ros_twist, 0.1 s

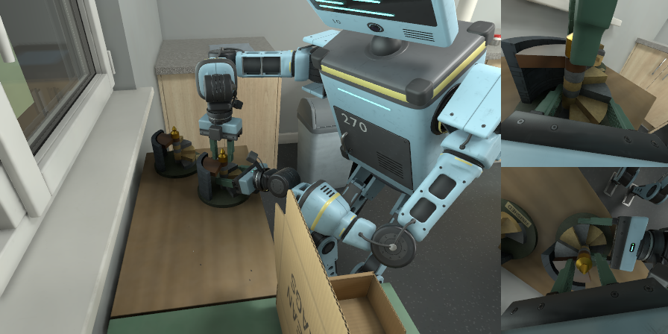R 470 -216 128, -1 0 -100, -61 79 1, 38. L 449 -228 46, 35 -90 -27, -93 -36 0, 72. Base. Camera 848 505 639, -46 -69 -56, -83 55 0

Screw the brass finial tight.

right_twist: {linear: {x: 0.000, y: -0.004, z: 0.001}, angular: {x: 0.01, y: 0.01, z: 0.19}}
right_gripper: {position: 0.038}
left_twist: {linear: {x: 0.000, y: 0.000, z: 0.000}, angular: {x: 0.00, y: 0.00, z: 0.00}}
left_gripper: {position: 0.063}
cmd_vel: {linear: {x: 0.000, y: 0.000}, angular: {z: 0.00}}
